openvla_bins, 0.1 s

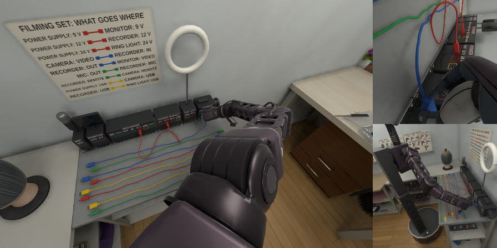R 104 -35 839, -25 0 97, -94 26 -24, 8, tips 12 24 105, 13 53 105, 5 37 56, -8 35 50, -18 34 45. Base. Head -59 52. Camera 697, 0 -61 -79

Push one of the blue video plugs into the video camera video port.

127 127 128 126 130 128 0 128 128 128 128 128 128 128 128 128 128 128 128 128 128 128 128 128 128 128 128
